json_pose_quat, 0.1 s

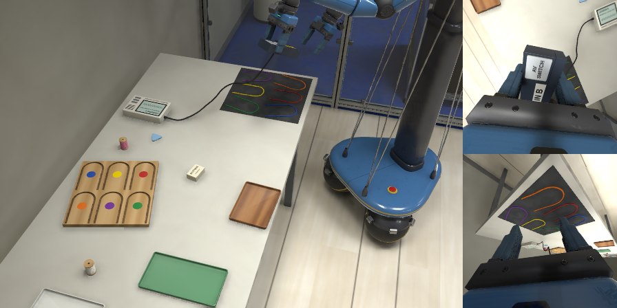R 400 -219 155, 57 -1 -82, -20 97 -15, 70. L 704 -17 348, 41 8 -91, 21 -98 1, 58. Base. Camera 1529 1395 1311, -31 -67 -67, -90 43 -1
{"right": {"position": [0.400, -0.219, 0.155], "rotation": [0.297, -0.120, 0.946, -0.041], "gripper": 0.070}, "left": {"position": [0.704, -0.017, 0.348], "rotation": [0.020, -0.971, -0.104, -0.214], "gripper": 0.058}, "base": [0.000, 0.000, 0.000]}

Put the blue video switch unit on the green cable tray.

{"right": {"position": [0.400, -0.220, 0.155], "rotation": [0.297, -0.119, 0.946, -0.040]}, "left": {"position": [0.704, -0.019, 0.349], "rotation": [0.020, -0.972, -0.103, -0.212], "gripper": 0.048}, "base": [0.003, 0.032, -0.015]}
